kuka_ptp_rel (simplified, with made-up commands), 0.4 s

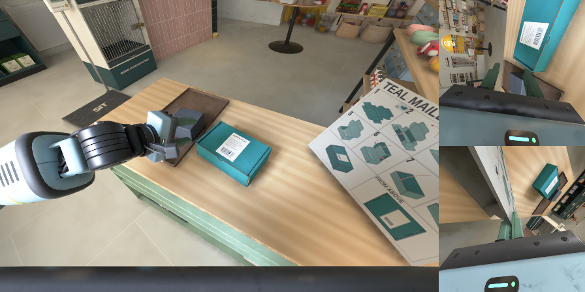R joints 137 92 -98 80 -55 87 -20, 442 -563 269, 32 56 -77, -26 83 49, 3. L joints 86 49 -65 130 34 -54 -46, 524 85 211, 68 -55 -49, -37 31 -87, 50. Torso joints 391. Base. Head 0 50. Camera 197 0 539, 64 0 -77, 0 -100 0

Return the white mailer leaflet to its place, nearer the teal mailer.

R: PTP_REL {A1 -1.97, A2 -3.03, A3 0.63, A4 2.83, A5 3.24, A6 5.26, A7 -8.08}
R: GRIP(0.2)
